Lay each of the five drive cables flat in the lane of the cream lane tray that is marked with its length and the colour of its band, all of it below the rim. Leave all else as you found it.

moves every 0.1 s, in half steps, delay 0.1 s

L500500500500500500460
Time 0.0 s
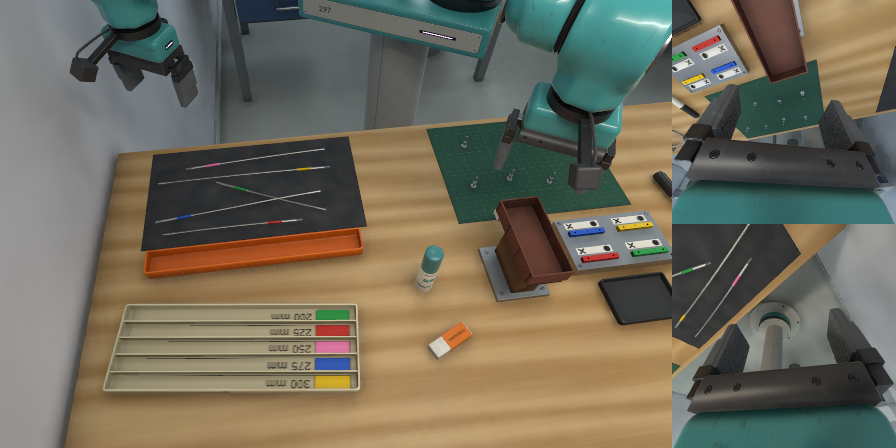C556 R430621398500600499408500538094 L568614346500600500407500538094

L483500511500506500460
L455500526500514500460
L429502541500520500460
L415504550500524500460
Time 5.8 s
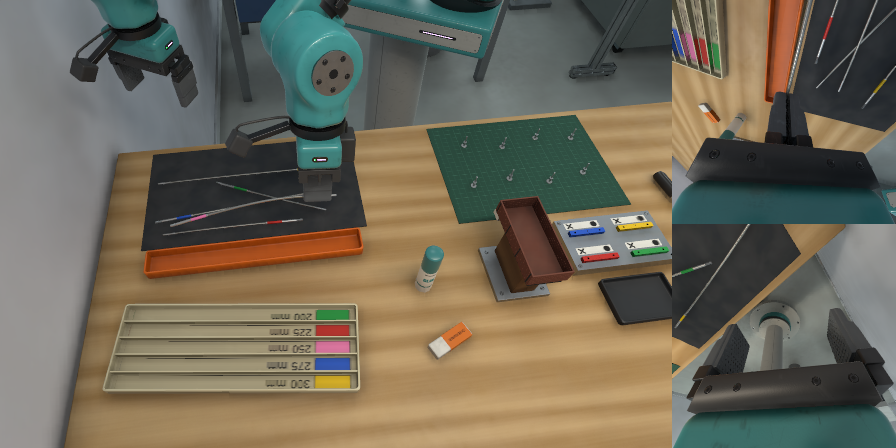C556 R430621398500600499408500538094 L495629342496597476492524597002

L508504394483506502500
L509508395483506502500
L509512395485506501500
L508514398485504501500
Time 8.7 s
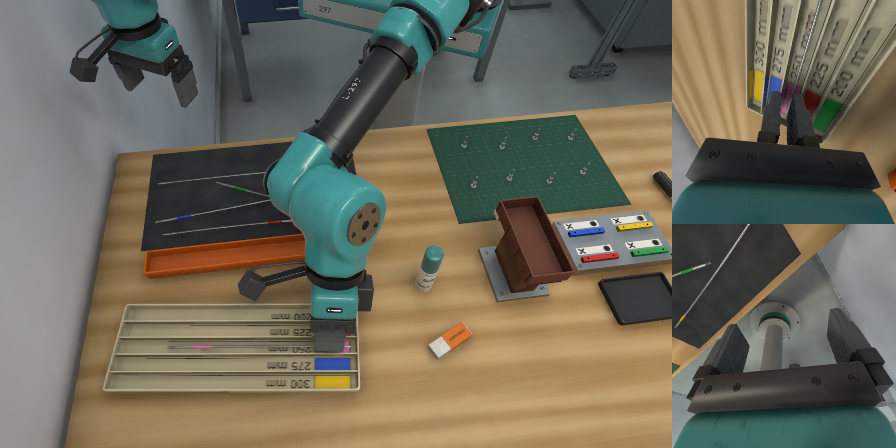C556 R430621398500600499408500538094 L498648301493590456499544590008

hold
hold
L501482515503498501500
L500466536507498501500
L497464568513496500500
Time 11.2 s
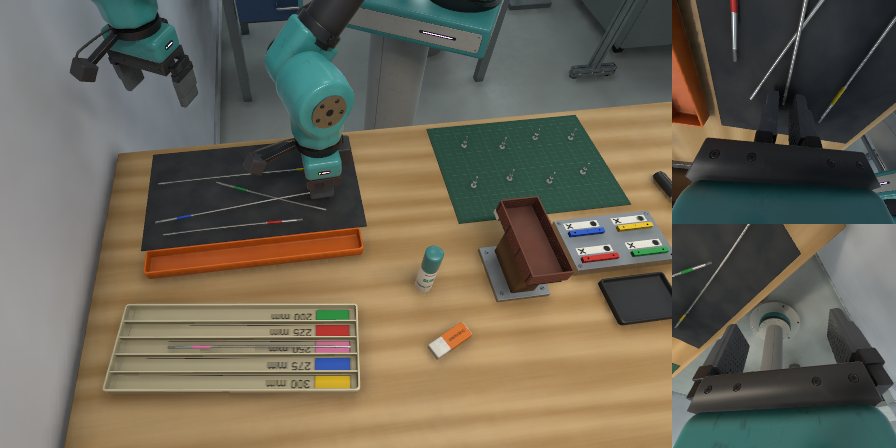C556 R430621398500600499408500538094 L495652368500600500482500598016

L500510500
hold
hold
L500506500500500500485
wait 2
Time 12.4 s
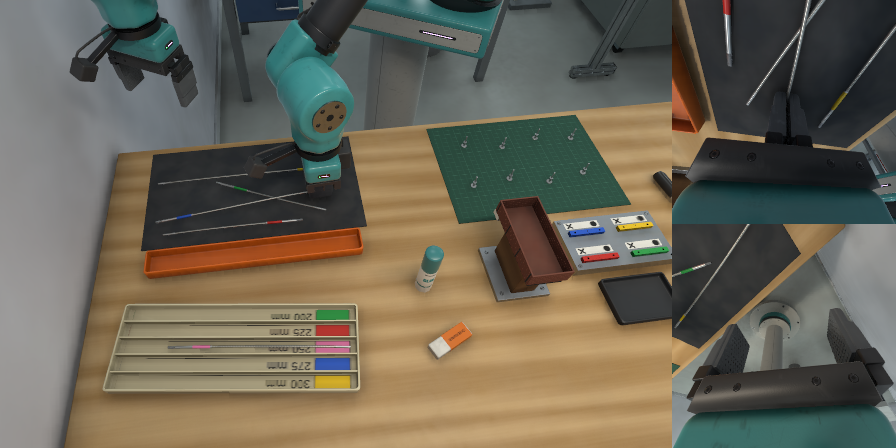C556 R430621398500600499408500538094 L494653369500600500482500598002

L503460496
L500440500500500500500
L498432501
L498428501
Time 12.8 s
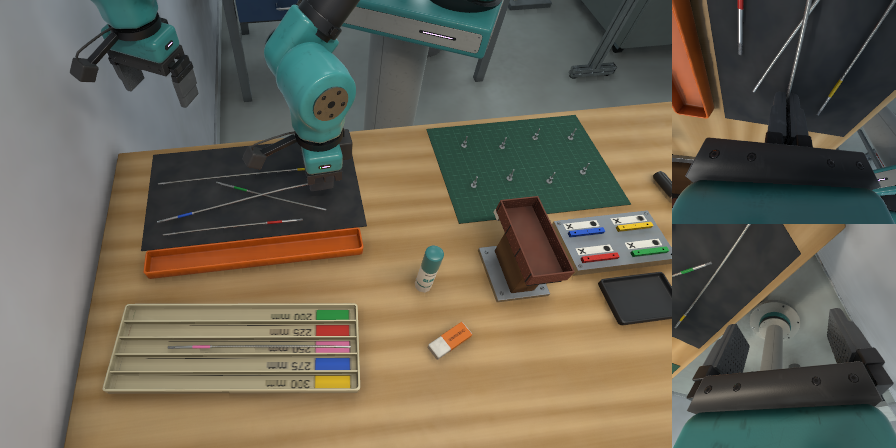C556 R430621398500600499408500538094 L495644368500600500482500598002

L500428500
L502430499
L501428497
L503436479496502502500
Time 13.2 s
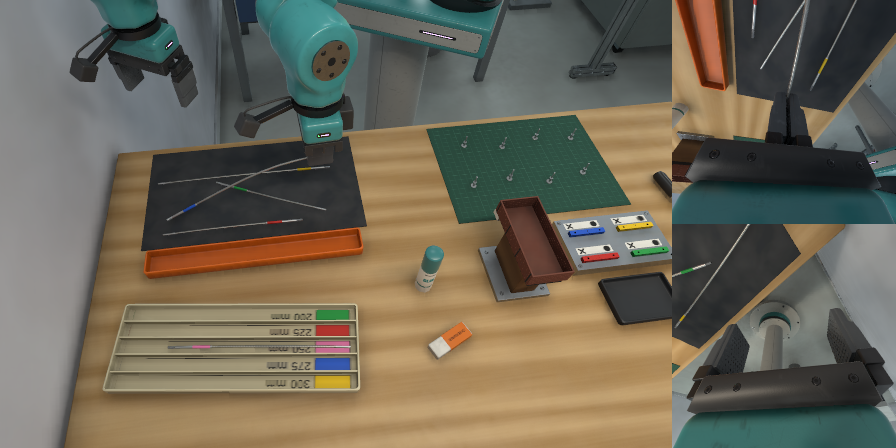C556 R430621398500600499408500538094 L495628368500600500482500598002

L507448454492502506500
L510464429488504508500
L512478405483506511500
L513492398481506511500
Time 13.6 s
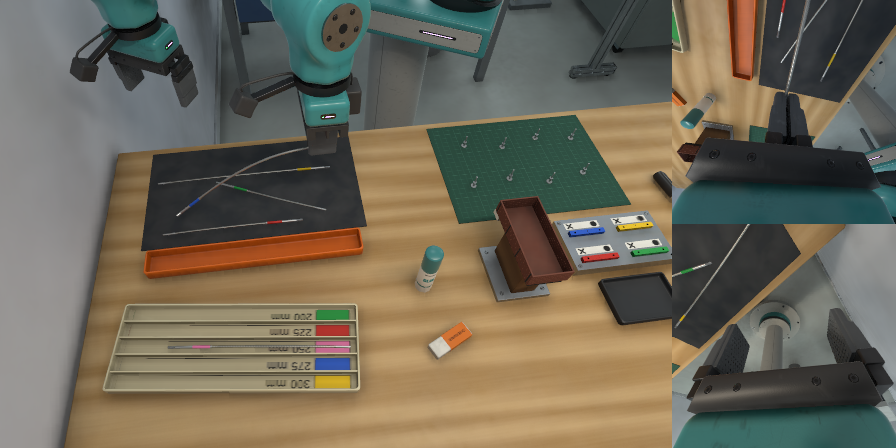C556 R430621398500600499408500538094 L496617356496600493484506599002

L515498397481504511500
L514504396481504511500
L514508396479506512500
L514514396478506510500
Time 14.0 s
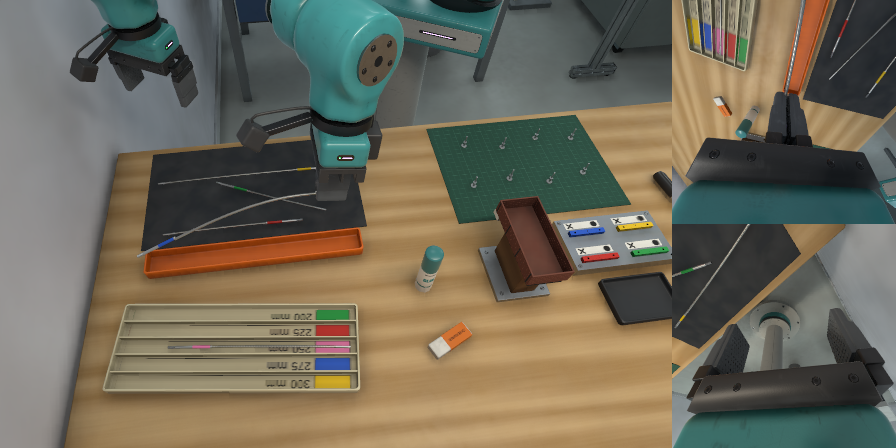C556 R430621398500600499408500538094 L500617333487597480487519597002

L513520398480506510500
L512526401480506510500
L512532405480504510500
L510540415482504509500
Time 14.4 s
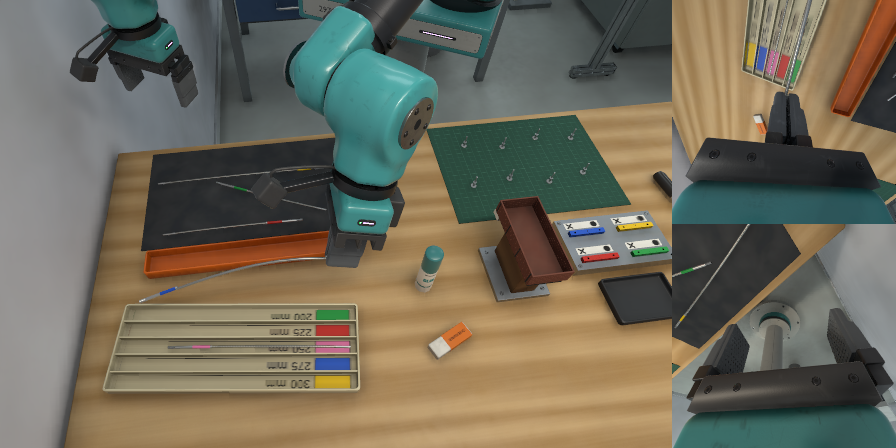C556 R430621398500600499408500538094 L503622312479592467490532594002

L508548425484504508500
L508550443487502506500
L505552460491502504500
L502544477
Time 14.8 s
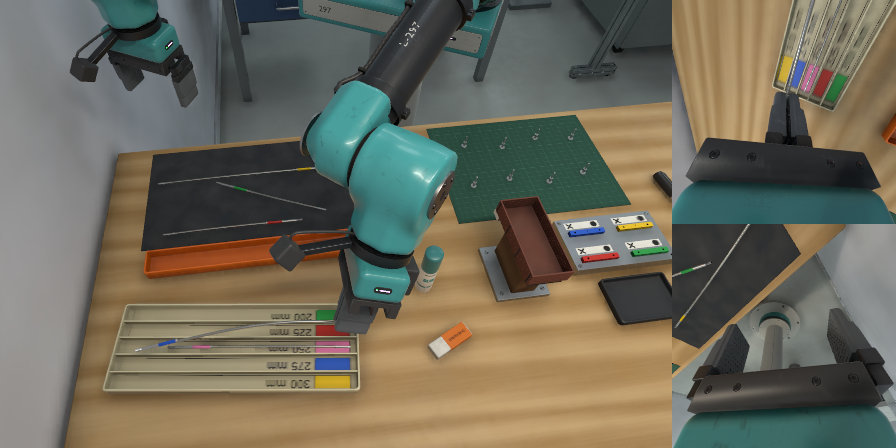C556 R430621398500600499408500538094 L505632297473587458490541591002

L499534489
L498518496
L500508500
hold
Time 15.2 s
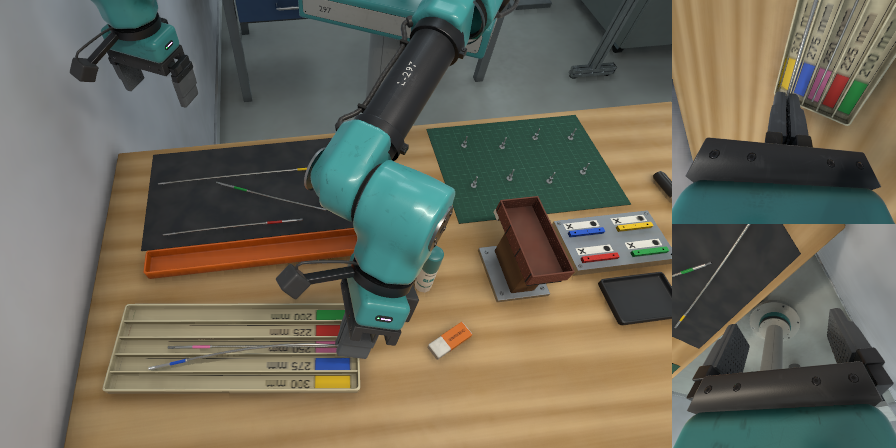C556 R430621398500600499408500538094 L505638295473586457490542590002

hold
hold
hold
hold
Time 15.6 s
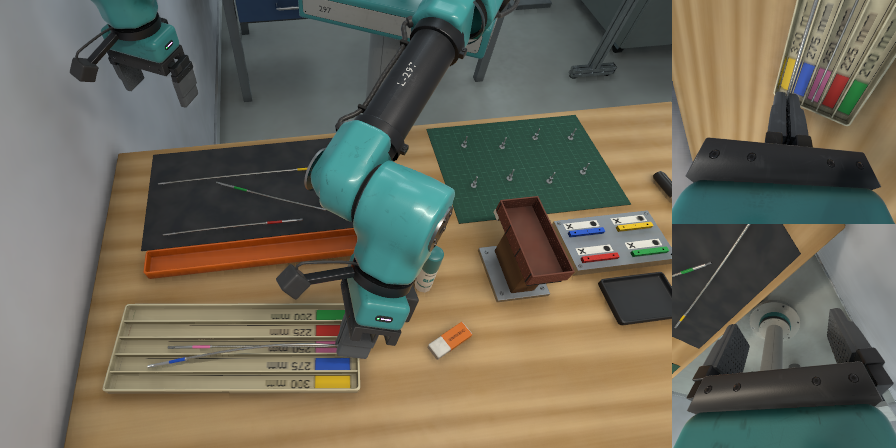C556 R430621398500600499408500538094 L505638295473586457490542590002

hold
L500512500
L500526500
L500532500
L499530498
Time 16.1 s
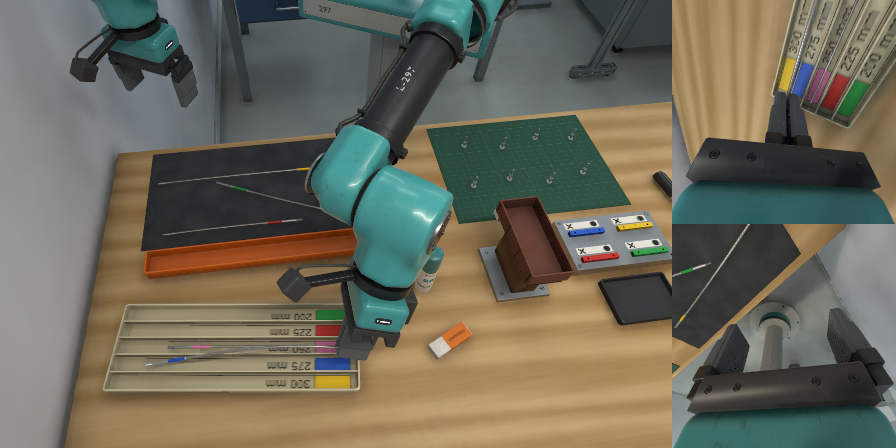C556 R430621398500600499408500538094 L505641295473586457490542590002

L499526498
L500520500
hold
hold
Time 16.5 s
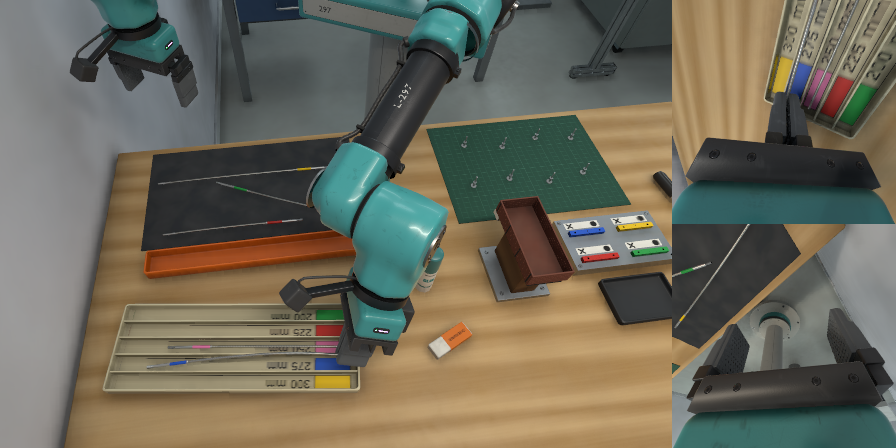C556 R430621398500600499408500538094 L505646295473586457490542590002

hold
L500500500498500501510
L500500500498500501508
L500500500
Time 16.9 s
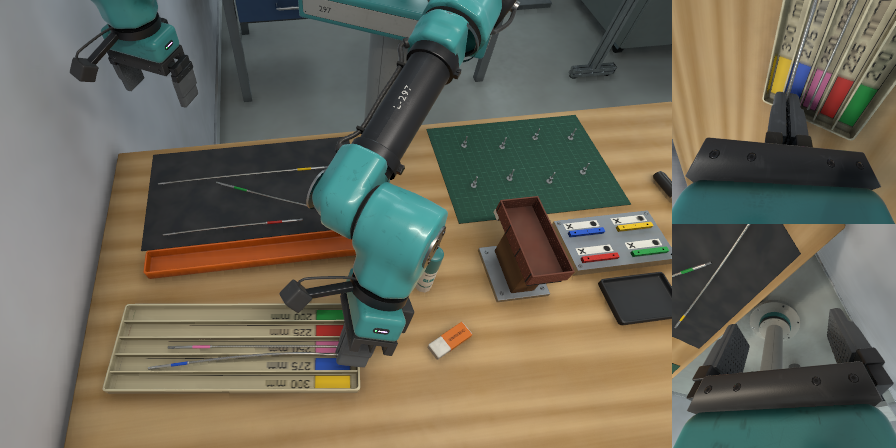C556 R430621398500600499408500538094 L505646295473586457490542590008

hold
hold
hold
hold
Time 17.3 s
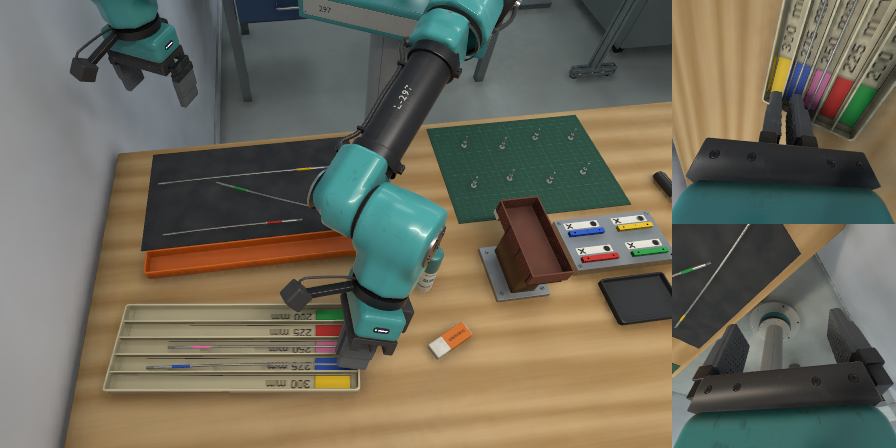C556 R430621398500600499408500538094 L505646295472586457490542590010

L500480500
L499458503502500499500
L496448520503502496500
L494452538507504492519
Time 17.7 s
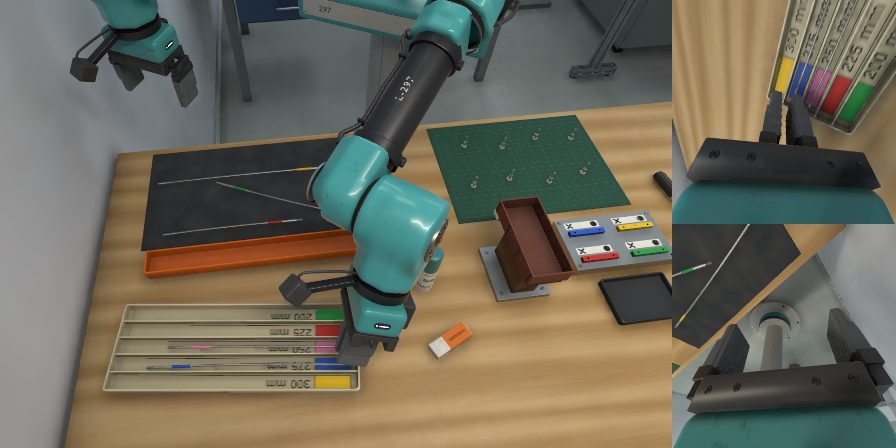C556 R430621398500600499408500538094 L505640295473586457490542590010

L491460564512508488500
L486478587515510486500
L484488596516512483500
L485494598516512483500
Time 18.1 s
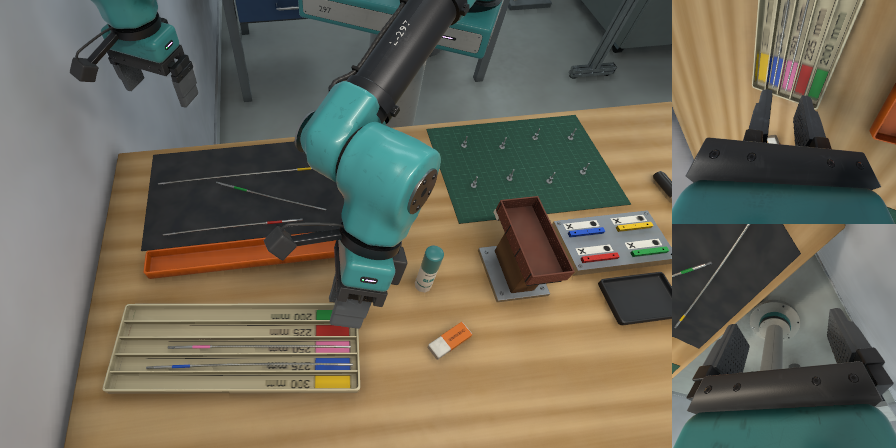C556 R430621398500600499408500538094 L502633311479592467500534594029

L484500601518514482500
L484504601519514484500
L483510602519514484500
L484514596519514484500
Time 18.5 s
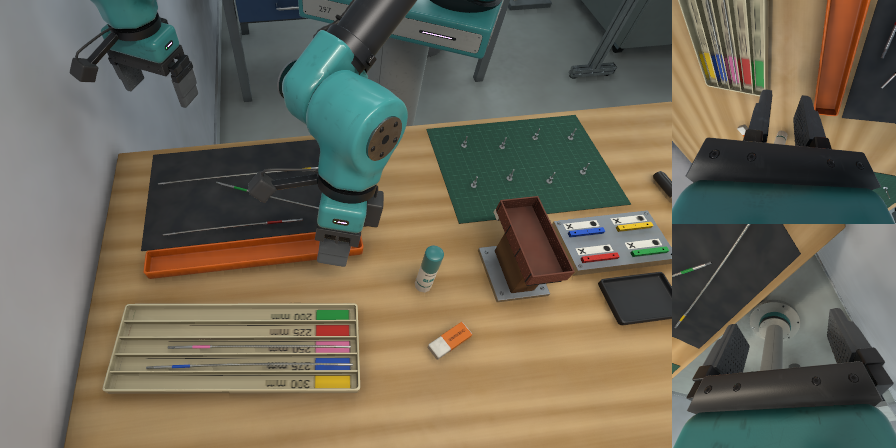C556 R430621398500600499408500538094 L499633333488597480513521597029

L484522595520512486500
L485528589518512487500
L488532577517512489500
L490536558514508491500
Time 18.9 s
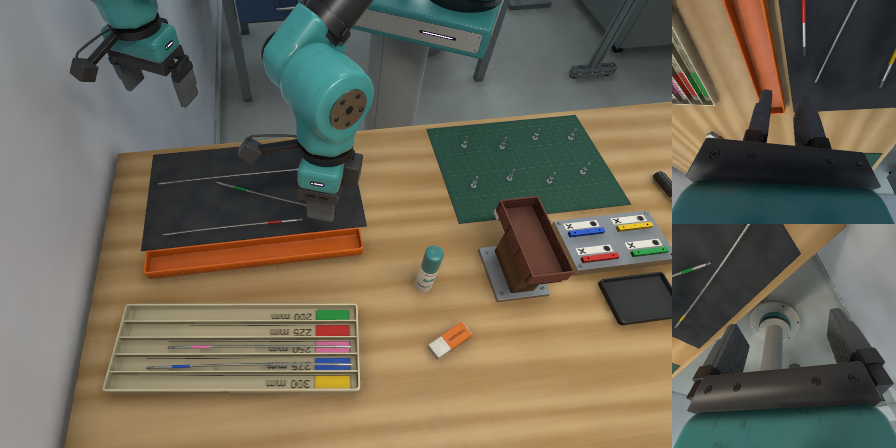C556 R430621398500600499408500538094 L495638353497600494524506597029

L495536536508504494500
L497530517504502498500
L498518505
hold
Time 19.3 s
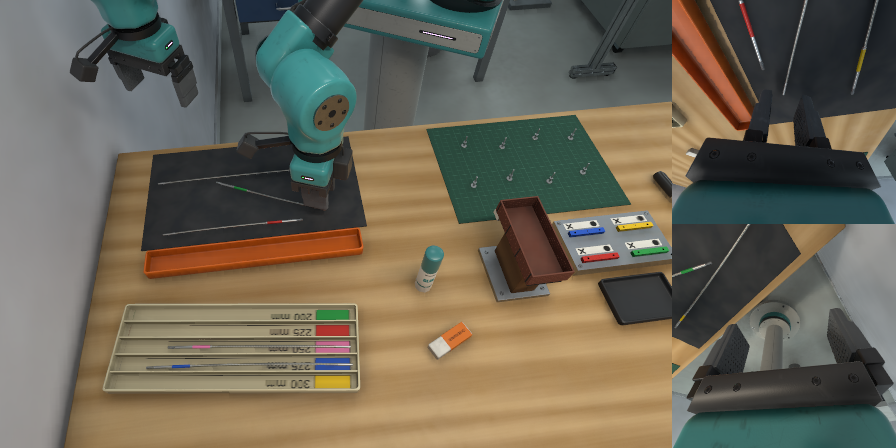C556 R430621398500600499408500538094 L494645360500600500527500596029

L500500500
hold
L500504500500500500488
L499518498
L499530498500502500500
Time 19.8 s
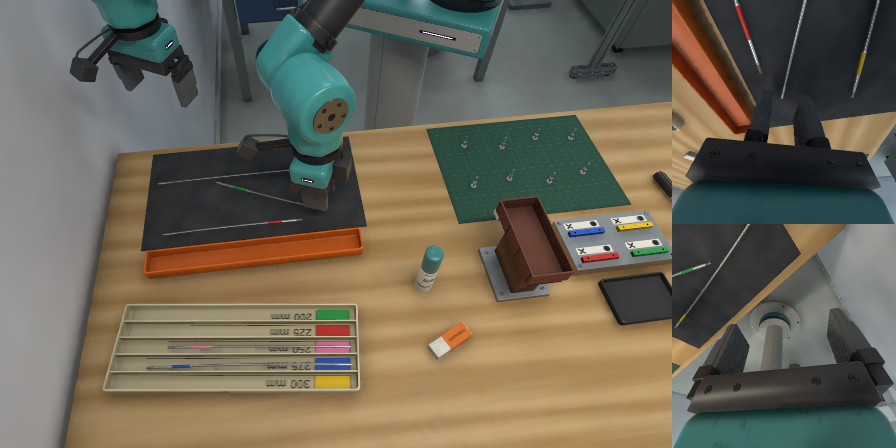C556 R430621398500600499408500538094 L494646360500600500527500596019

L500532500
L500528500
L500520500
L500510500
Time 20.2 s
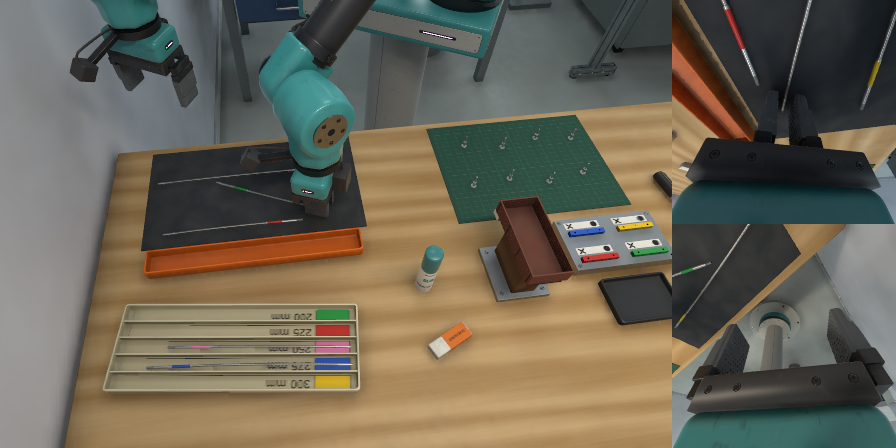C556 R430621398500600499408500538094 L494653360500600500528500596017

L500504500
L500506500500500500483
hold
hold
